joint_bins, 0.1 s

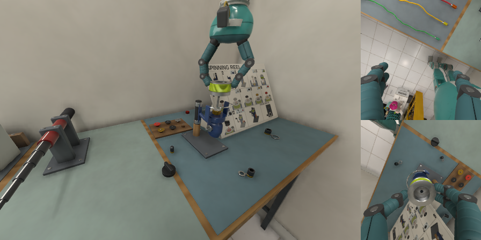R joints 103 107 -93 126 105 -81 21, 325 -380 228, 2 2 -100, 96 28 2, 50, tips 0 -33 145, 12 34 146, -12 34 146. L joints 58 99 -17 125 -62 108 -33, 290 342 337, 1 0 -100, 10 -100 0, 126, tips 0 75 145, 12 -74 147, -12 -74 147. Torso joints 486. Base. Head -46 26. Camera 172 -66 272, 63 -65 -43, -72 -70 0

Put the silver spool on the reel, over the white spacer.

125 128 127 129 126 132 128 72 128 128 128 128 128 128 128 128 128 128 128 128 128 128 128 128 255 128 128 128 128 128 128 128 128 128 128 128 128 128 128 128
